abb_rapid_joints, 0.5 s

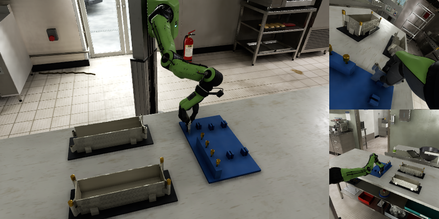R joints 42 53 49 -110 105, 388 -689 72, 5 -6 -100, -84 -54 -1, 0, tips 15 40 124, 21 53 125, 4 53 124, -13 52 123. Torso joints 724. Base. Camera 524 -1457 712, -25 76 -60, 95 31 0
MoveAbsJ [41.7,52.7,48.6,-110.2,105.5], vmax, fine, tool0;
g_MoveTo 0.0;
Set_thumb [14.7,40.1,123.7];
Set_index [20.6,53.1,125.2];
Set_middle [4.0,53.3,124.2];
Set_ring [-13.0,52.3,122.7];
Set_torso [723.9];
Set_base [0.0,0.0,0.0];

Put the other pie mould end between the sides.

MoveAbsJ [41.8,53.0,49.5,-111.2,105.4], vmax, fine, tool0;
Set_thumb [16.8,58.6,116.7];
Set_index [20.1,41.9,120.4];
Set_middle [4.2,50.1,122.7];
Set_ring [-11.9,47.1,120.5];
